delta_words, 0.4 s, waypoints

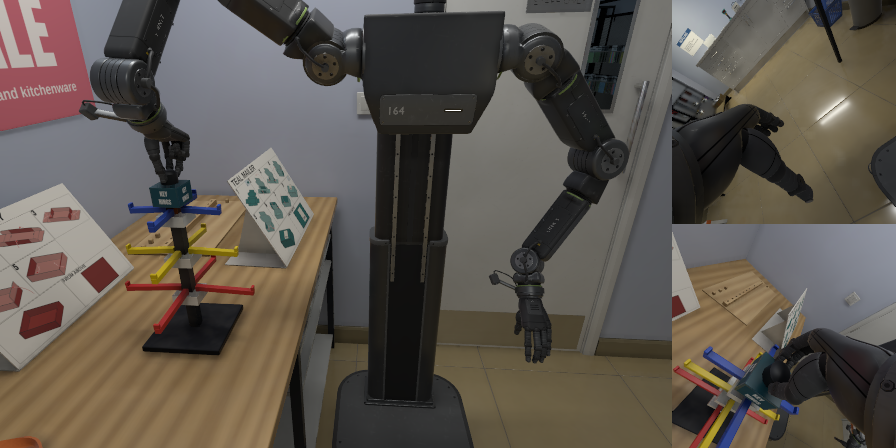R -330 213 760, 0 100 0, 13 0 99, 24, tips 12 21 104, 21 57 105, 5 57 105, -8 34 48, -18 34 44. L 451 670 794, 0 100 0, 8 0 100, 81, tips 13 10 103, 18 -89 104, 3 -90 105, -11 -90 102, -24 -88 86. Base. Camera 1386, -1 39 92, 100 2 0

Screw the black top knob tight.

R away 2 cw 60 close 15t505537482i497482494m500484493r499501499l500500500 L away 1 tipaway 0t500500500 B501500500
